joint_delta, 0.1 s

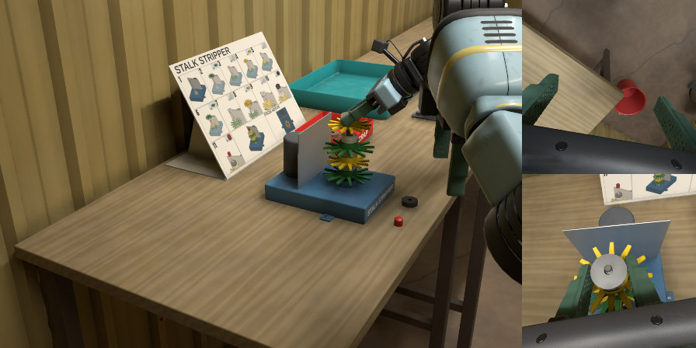R joints -12 108 53 127 57 -71 -106, 547 -389 198, 74 -21 -64, -27 -96 1, 38. L joints 138 18 -67 97 -70 115 -93, 428 57 287, 0 0 -100, 0 100 0, 110. Torso joints 342. Base. Camera 586 820 629, 11 -90 -42, -99 -12 -2

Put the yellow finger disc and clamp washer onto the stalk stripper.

R487496488509475509517490 B500500500
